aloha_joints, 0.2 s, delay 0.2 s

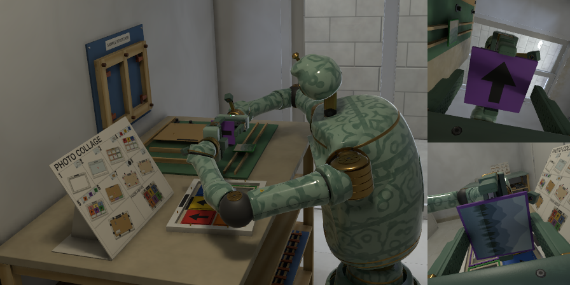R joints 111 82 -94 128 -8 34 -100, 479 -163 183, 27 96 0, 96 -27 0, 79. L joints 98 20 -78 95 -35 38 9, 483 -145 184, -26 -97 -1, 0 -1 100, 90. Torso joints 162. Base. Camera 384 1579 791, 7 -94 -35, -100 -5 -6
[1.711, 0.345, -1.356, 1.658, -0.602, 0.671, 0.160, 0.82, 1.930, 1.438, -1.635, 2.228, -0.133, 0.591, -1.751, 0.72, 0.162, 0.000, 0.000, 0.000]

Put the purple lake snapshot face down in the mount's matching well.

[1.711, 0.340, -1.357, 1.655, -0.603, 0.667, 0.162, 0.67, 1.930, 1.438, -1.635, 2.228, -0.133, 0.591, -1.751, 0.66, 0.162, 0.000, 0.000, 0.000]
